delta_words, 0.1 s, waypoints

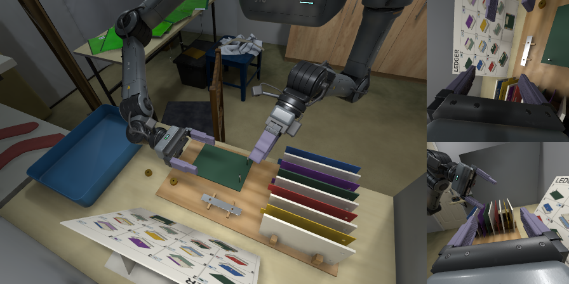R -64 469 345, 90 0 -43, -43 0 -90, 94. L 84 443 317, -53 65 -54, 29 74 61, 94. Base. Camera 704, -6 77 64, 100 7 0

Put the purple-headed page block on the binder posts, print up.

R down 19 L right 0 tipaway 0 B500500500
